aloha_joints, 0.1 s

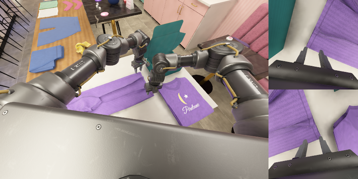R joints 81 10 -107 104 -74 -13 -20, 427 -75 52, 0 0 -100, 40 -92 0, 40. L joints 80 -10 -106 31 -74 7 -3, 624 45 53, 0 0 -100, -69 73 0, 40. Torso joints 767. Base. Head 8 62. Camera 114 9 664, 46 6 -88, 14 -99 0
[1.389, -0.178, -1.848, 0.537, -1.291, 0.115, -0.060, 0.36, 1.416, 0.175, -1.871, 1.811, -1.290, -0.221, -0.350, 0.36, 0.767, 0.000, 0.000, 0.000, 0.138, 1.083]

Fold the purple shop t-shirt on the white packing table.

[1.381, -0.182, -1.854, 0.533, -1.282, 0.115, -0.066, 0.36, 1.423, 0.169, -1.897, 1.804, -1.263, -0.218, -0.352, 0.36, 0.765, 0.000, 0.000, 0.000, 0.139, 1.083]
